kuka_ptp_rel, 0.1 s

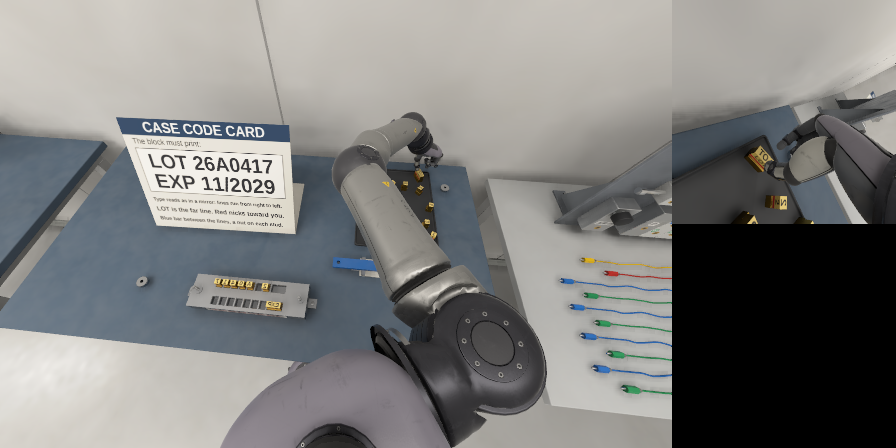R joints 87 -1 -70 64 53 -44 54, 500 -511 62, -1 0 -100, -15 -99 0, 11, tips 12 23 104, 13 56 105, 5 36 62, -8 34 55. Torso joints 833. Base. Head -25 59. Camera 113 -30 640, 46 -21 -86, -42 -91 0

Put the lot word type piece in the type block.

PTP_REL {A1 -0.26, A2 0.08, A3 0.08, A4 -0.22, A5 0.12, A6 0.10, A7 0.66}
GRIP(11.2)
